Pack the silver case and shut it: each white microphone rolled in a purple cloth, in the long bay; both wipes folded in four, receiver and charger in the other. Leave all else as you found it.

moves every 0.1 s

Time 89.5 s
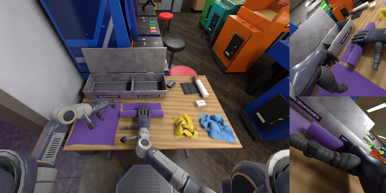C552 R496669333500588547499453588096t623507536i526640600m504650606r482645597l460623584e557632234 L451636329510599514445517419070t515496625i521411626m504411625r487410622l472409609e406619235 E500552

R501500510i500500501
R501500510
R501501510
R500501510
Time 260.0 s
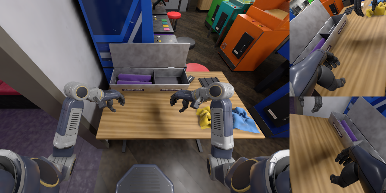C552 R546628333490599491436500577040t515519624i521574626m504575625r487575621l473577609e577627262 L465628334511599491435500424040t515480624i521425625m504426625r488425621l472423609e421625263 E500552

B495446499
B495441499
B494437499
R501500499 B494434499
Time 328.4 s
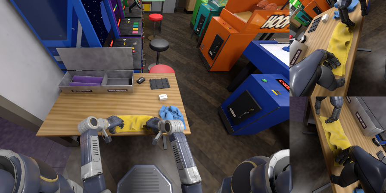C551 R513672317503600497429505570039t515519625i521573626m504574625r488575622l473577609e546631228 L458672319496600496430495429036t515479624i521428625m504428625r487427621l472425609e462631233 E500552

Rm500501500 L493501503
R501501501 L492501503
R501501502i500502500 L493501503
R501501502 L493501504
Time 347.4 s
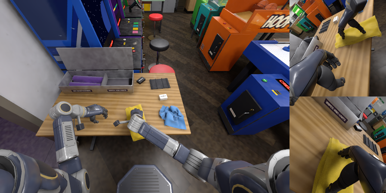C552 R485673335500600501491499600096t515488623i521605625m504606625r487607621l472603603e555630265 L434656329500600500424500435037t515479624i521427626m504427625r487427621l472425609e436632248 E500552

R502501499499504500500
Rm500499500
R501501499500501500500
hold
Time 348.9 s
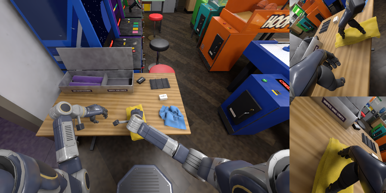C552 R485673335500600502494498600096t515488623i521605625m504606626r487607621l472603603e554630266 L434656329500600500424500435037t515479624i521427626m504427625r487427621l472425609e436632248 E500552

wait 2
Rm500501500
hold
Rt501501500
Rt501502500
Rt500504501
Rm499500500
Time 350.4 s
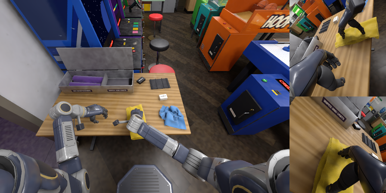C552 R485673335500600501494499600096t516492623i521605625m504607625r487607621l472603603e554630266 L434656329500600500424500435037t515479624i521427626m504427625r487427621l472425609e436632248 E500552

R502501495m500499500
R502501494
hold
R501501496
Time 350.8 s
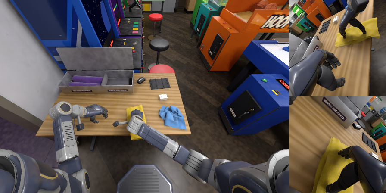C552 R485673333500600501494499600096t516492623i521605625m504607625r487607621l472603603e554630265 L434656329500600500424500435037t515479624i521427626m504427625r487427621l472425609e436632248 E500552

hold
Rm501498501
hold
Rm501497501
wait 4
Rm500497501
R501499498t499512503i500494501m500492500r500494500l500495503
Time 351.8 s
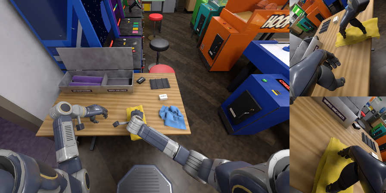C552 R485673333500600501494499600096t516493623i521604625m504607625r487607621l472603603e554630264 L434656329500600500424500435037t515479624i521427626m504427625r487427621l472425609e436632248 E500552

R501491498500499500500t499517502i500488501m500487500r500488500l500490505
R501484497502499501500t499514501r500488500l500490505
R501480495505499501500t500507499i500494499m500488500r500488500l500489503
R503482491507498501500t500505499i500493499m500488500r500488500l501489502 L501499499
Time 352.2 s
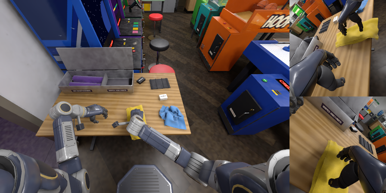C552 R486666331499600506492494600068t515509625i521591626m504591625r488591622l472588609e555631262 L434656329500600500424500435037t515479624i521427626m504427625r487427621l472425609e436632248 E500552

R505487486510497501500t500508499i500490499m500488500r500488500l500493501
R506493481512497501500t500503500i500490500m500489500r500489500l500495500
R507496476512497502500t500503500i500495500m500495500r500495500l500496500
R508496473512496502500t500503500i500495500m500496500r500496500
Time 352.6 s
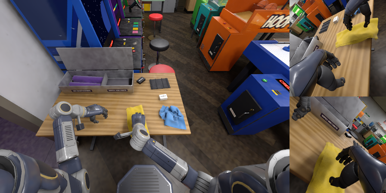C552 R488663324496597523488477597051t515514625i521581625m504579625r488579622l472581609e558633246 L434656329500600500424500435037t515479624i521427626m504427625r487427621l472425609e436632248 E500552

R508497471512497502500t500506500
R508498471512497501500t500499500i500499500m500499500r500499500
R508500474513497501500t500504500i500497500m500498500
R508501476513497502500t500499500i500499500m499500500
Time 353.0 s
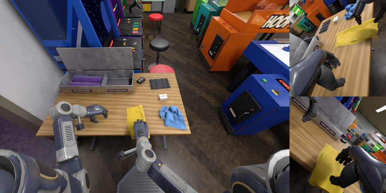C552 R491662313493591540484459590045t515517625i521577625m504577625r488578622l473580609e560629221 L434656329500600500424500435037t515479624i521427626m504427625r487427621l472425609e436632248 E500552

R507504477512498502500
R506506478512499502500m500501500
R506509480512499502500
R506512481512498503500
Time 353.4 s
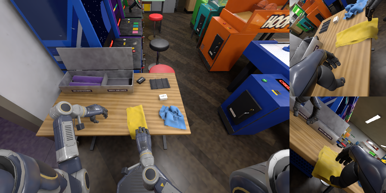C552 R494665305489583555484443581046t515516625i521577625m504578625r488578622l473580609e565623209 L434656329500600500424500435037t515479624i521427626m504427625r487427621l472425609e436632248 E500552

R505514482513498503500
R504515483512499503500
R503516486511500503500
R503518489509500502500
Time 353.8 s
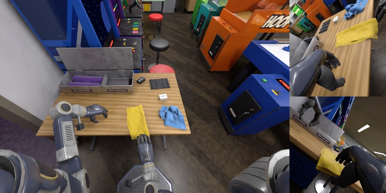C552 R495672298485571569485430569046t515516625i521577625m504578625r488578622l473580609e572623213 L434656329500600500424500435037t515479624i521427626m504427625r487427621l472425609e436632248 E500552

R502516492507500501500e499504508
R501511494504500501500
R501505497
hold
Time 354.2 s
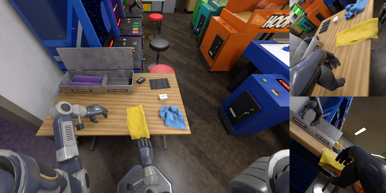C552 R496675297484567572486426566046t515516625i521577625m504578625r488578622l473580609e572625215 L434656329500600500424500435037t515479624i521427626m504427625r487427621l472425609e436632248 E500552

hold
R503500502t500498500i500502500m500501500r500501500l500501500
R506501505501500500500t500493500i500507500m500507500r500507500l500506500
R509501508l500506500
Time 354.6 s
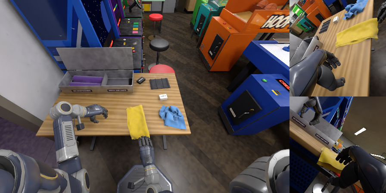C552 R497676298484567573485426565054t515512625i521582625m504581625r488582622l472584609e572625215 L434656329500600500424500435037t515479624i521427626m504427625r487427621l472425609e436632248 E500552

R511501511502500500500
R511501513
R509501513501500501500
R506500514501500501500
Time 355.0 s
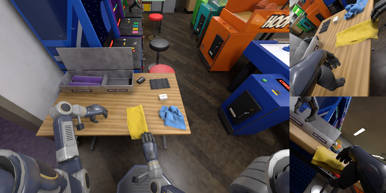C552 R501676304483565574486424564060t515510625i521584625m504584625r487585622l472586609e573625216 L434656329500600500424500435037t515479624i521427626m504427625r487427621l472425609e436632248 E500552

R503500515501500500500
R501500518
R501499518
R501499514
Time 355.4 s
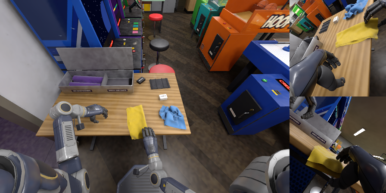C552 R502676312483565574486424563060t515510625i521584625m504584625r487585622l472586609e572626219 L434656329500600500424500435037t515479624i521427626m504427625r487427621l472425609e436632248 E500552

R500496508
R498490503
R496485500
R492488499
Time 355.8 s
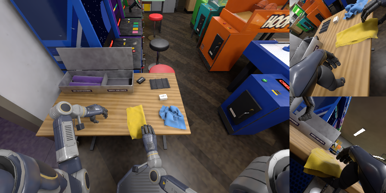C552 R500672314483565574486424563060t515510625i521584625m504584625r487585622l472586609e571626219 L434656329500600500424500435037t515479624i521427626m504427625r487427621l472425609e436632248 E500552

R490493499
R487496498
R487497497
R489498497
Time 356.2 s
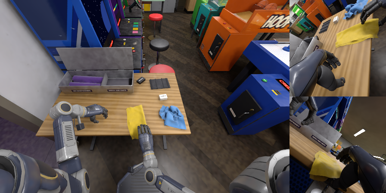C552 R495670313483565574486424563060t515510625i521584625m504584625r487585622l472586609e570627221 L434656329500600500424500435037t515479624i521427626m504427625r487427621l472425609e436632248 E500552

R492499498
hold
R499499499
hold
hold
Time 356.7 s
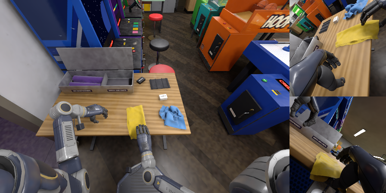C552 R493670313483565574486424563060t515510625i521584625m504584625r487585622l472586609e569628222 L434656329500600500424500435037t515479624i521427626m504427625r487427621l472425609e436632248 E500552

R501500498t500505500i500496500m500496500r500496500l500496500
R501501498t500506500i500495500m500495500r500495500
R501502497t500506500i500495500m500495500r500495500l500496500
R500502497t500504500i500495500m500495500r500495500l500496500
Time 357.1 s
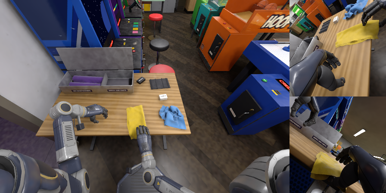C552 R493671312483565574486424563049t515515625i521579625m504579625r488580622l472582609e569628222 L434656329500600500424500435037t515479624i521427626m504427625r487427621l472425609e436632248 E500552

R500502497t500504500i500495500m500495500r500495500l500496500
R500501497t500504500i500495500m500495500r500495500l500496500
R501501497t500504500i500495500m500495500r500495500l500496500
R501502497t500504500i500495500m500495500r500495500l500496500
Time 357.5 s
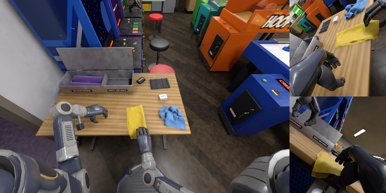C552 R493672311483565574486424563038t515520625i521573625m504573625r488573622l472576609e569628222 L434656329500600500424500435037t515479624i521427626m504427625r487427621l472425609e436632248 E500552

Rt500504500i500495500m500495500r500495500l500496500
R500501498t500505500i500495500m500495500r500495500l500496500
R501501497t500505500i500495500m500495500r500495500l500496500
R501501497t500505500i501495500m500495500r500495500l500495500e498499497
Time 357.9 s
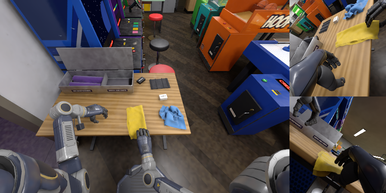C552 R493672311483565574486424563026t515525625i521566625m504566625r488567622l472571609e569628222 L434656329500600500424500435037t515479624i521427626m504427625r487427621l472425609e436632248 E500552

R501501497t500505500i501495500m500495500r500495500l500495500
R501502497t500505500i500495500m500495500r500495500l500495500
Rt500505500i500495500m500495500r500495500l500494500
R500501498t500505500i500495500m500495500r500495500l500494500
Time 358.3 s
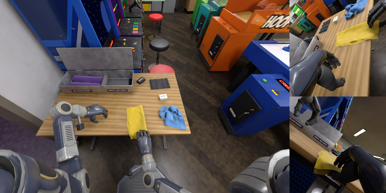C552 R493673310483565574486424563014t515531625i521560625m504560626r488561622l472564609e569628222 L434656329500600500424500435037t515479624i521427626m504427625r487427621l472425609e436632248 E500552

R500501497t500505500i500495500m500495500r500495500l500494500
R501502497t500506500i500495500m500494500r500495500l501494500
R501502497t500506500i500494500m500494500r500495500l501494500
Rt500506500i500494500m500494500r500495500l500494500
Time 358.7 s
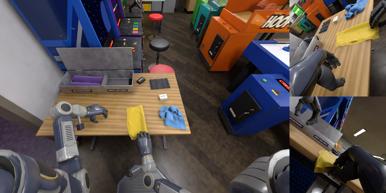C552 R493674309483565574486424563003t515536625i521555626m504554626r488554622l473557610e569628222 L434656329500600500424500435037t515479624i521427626m504427625r487427621l472425609e436632248 E500552

R500501497t500506499i500494499m500494499r500495500l500494500
R501502497t500509499i500492498m500493499r500495500l500494500
Rt500510497i499494498m500496498r500495500l500495500
Rt501519493i498490496m500494496
